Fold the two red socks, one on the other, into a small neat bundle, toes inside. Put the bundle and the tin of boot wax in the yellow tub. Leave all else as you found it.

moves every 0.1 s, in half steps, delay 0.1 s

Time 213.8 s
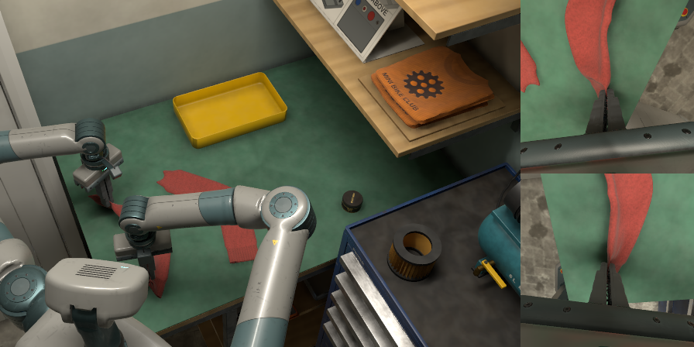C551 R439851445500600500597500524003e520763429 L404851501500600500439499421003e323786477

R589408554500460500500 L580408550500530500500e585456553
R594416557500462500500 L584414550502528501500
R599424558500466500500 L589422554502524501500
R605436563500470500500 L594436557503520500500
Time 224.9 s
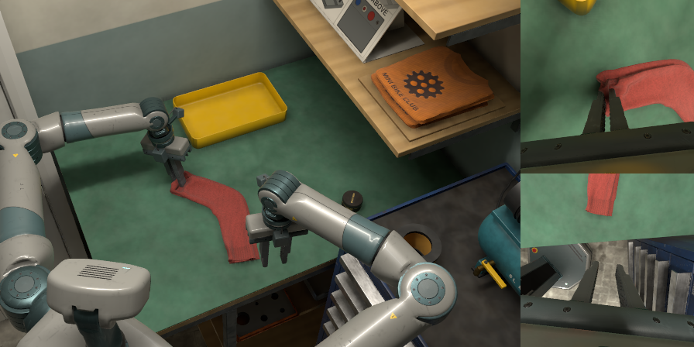C551 R514821437500600500598500522034e579756381 L450865527520598492590479463007e360791497

hold
hold
hold
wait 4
L507490493504502508500
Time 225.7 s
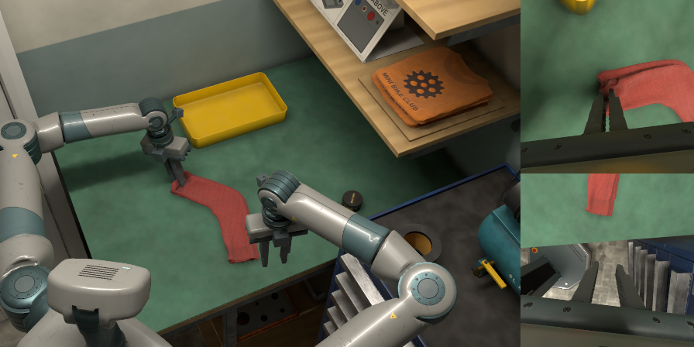C551 R514821437500600500598500522034e579756382 L450865527521597491590478463007e359791496

L517474487508504516500
L528454478513508524500
L536436474515510530500
L543428464515514528500
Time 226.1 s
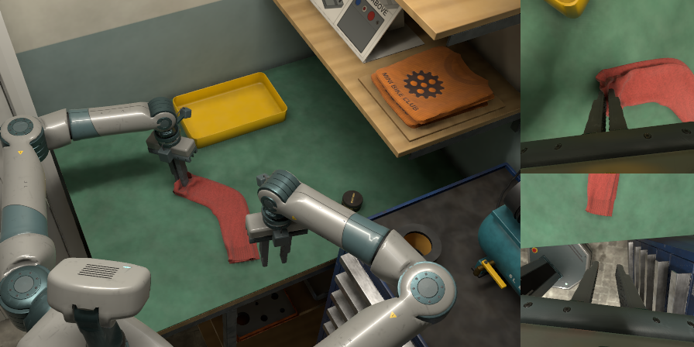C551 R514821437500600500598500522034e579756381 L452861525512599495591487460006e363789498

L552426458511520523500e587446513
L559430451506526512500
L567438447503530507500
L573456442500532503500
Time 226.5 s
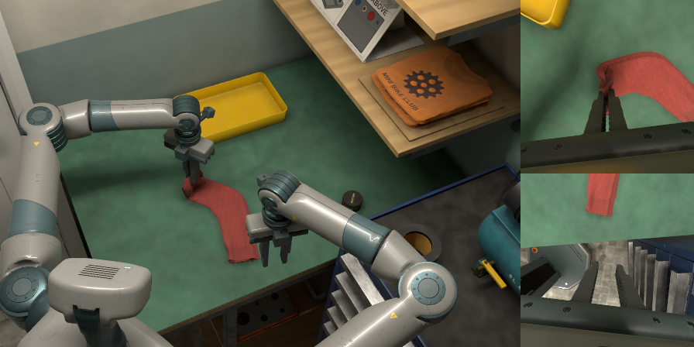C551 R514821437500600500598500522034e579756382 L461849518500600500586500449006e376780500

L579476438500534500500
L579500438500534500500
L576516439500532500500e575506502
L568530446500528500500e566512500
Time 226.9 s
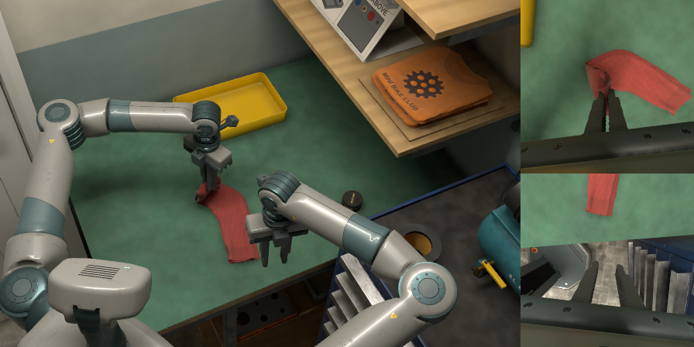C551 R514821437500600500598500522034e579756382 L474846509500600501575501434006e388777501

L559538451500524500500
L550546462498518499500
L540548467498514499500
L531544473501512498500
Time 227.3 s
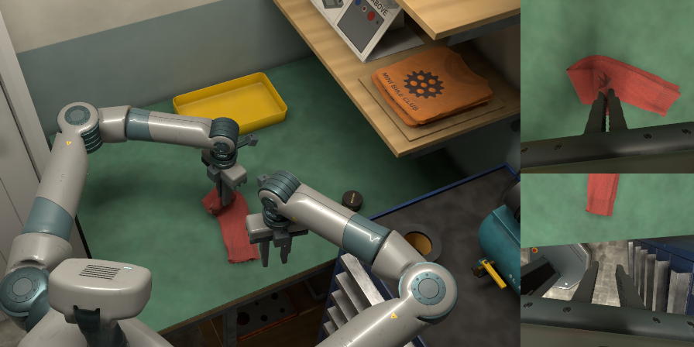C551 R514821437500600500598500522034e579756382 L484852501500600500566501425006e398780501

L523534477
L515520486501506498500
hold
hold
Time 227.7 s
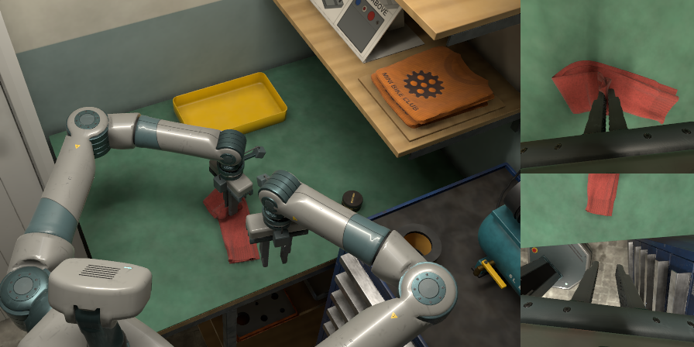C551 R514821437500600500598500522034e579756381 L487858498500600501562501422006e402783500

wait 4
L498498499
hold
hold
L497494500500500500505
L495490504500500500522
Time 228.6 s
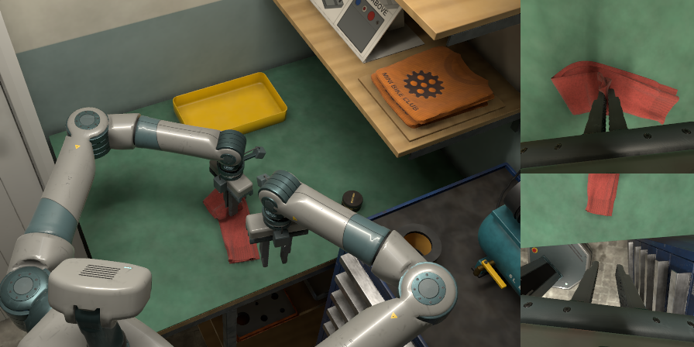C551 R514821437500600500598500522034e579756381 L487858498500600500562500422006e402784500

L493480507
L491464509499500502508
L487434511
L484410506500500500508e492452497
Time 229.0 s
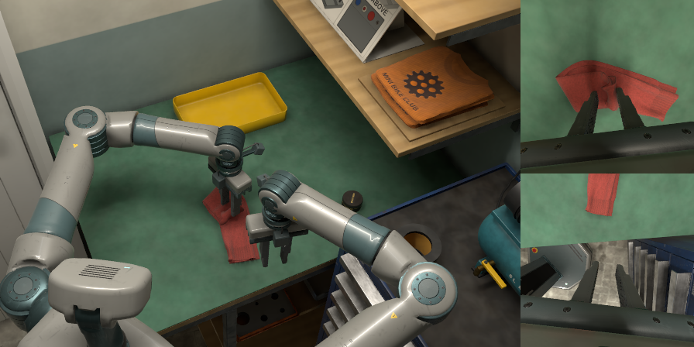C551 R514821437500600500598500522034e579756381 L486855500500600500562500422037e402783501

L471412479502504501500e478448497
L456434444503508502505
L445472412505514503500
L440502395505516503505
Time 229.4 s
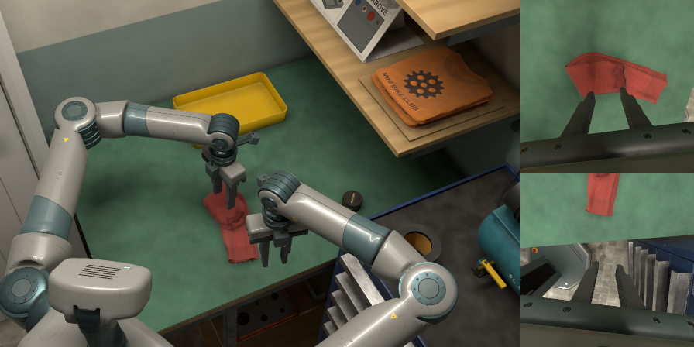C551 R514821437500600500598500522034e579756381 L482842496499600501560501420050e398775500

L438522387503516502500
L438528384503516502505e480504500
L437530381502516504500
L438530384502516504503
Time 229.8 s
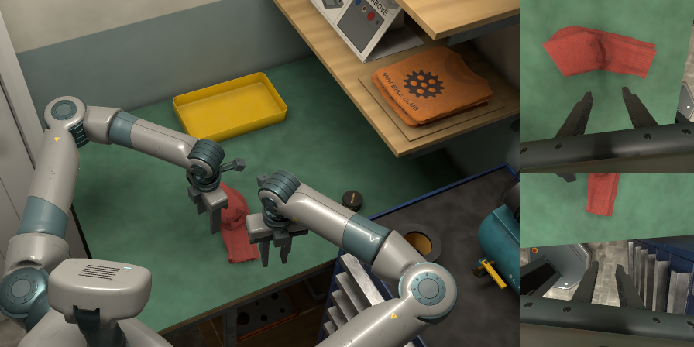C551 R514821437500600500598500522034e579756381 L472845478499600504553505415060e392774500

L446526400502514504500
L458520421502512504500
L474512450
hold
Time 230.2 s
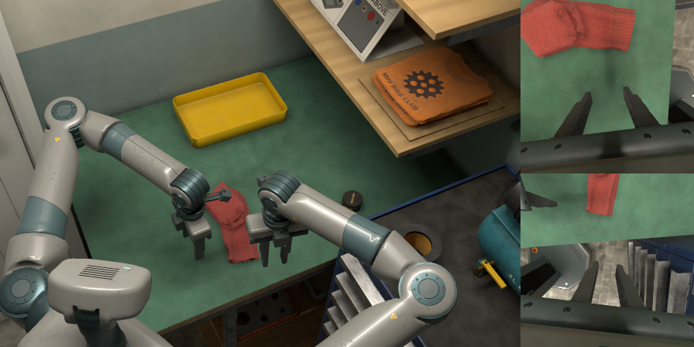C551 R514821437500600500598500522034e579756381 L463849463497600507546507411063e392775500

hold
hold
hold
B500500499
B504502490
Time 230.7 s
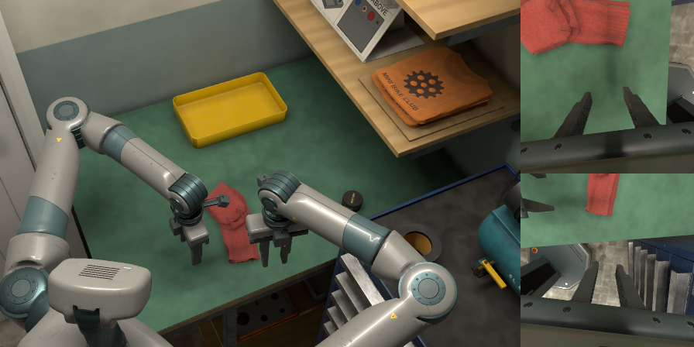C551 R514821437500600500598500522034e579756382 L462850461496600507545507411063e393775500

B510506473
B517510454
L502502501 B522513441
B525514436
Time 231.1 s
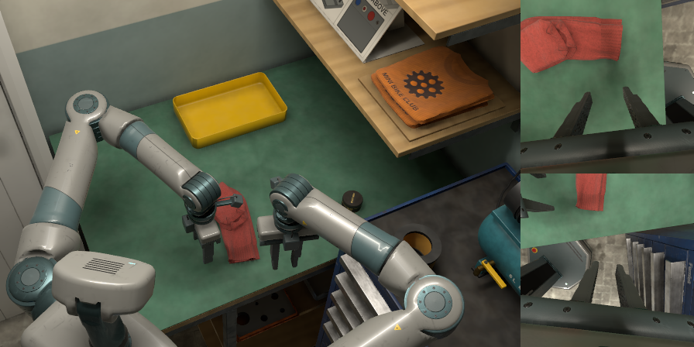C551 R522821434500600500599500513034e581756376 L473850463497600507537507407063e404775507

B524514438
B520511447
B513508462
B506504481
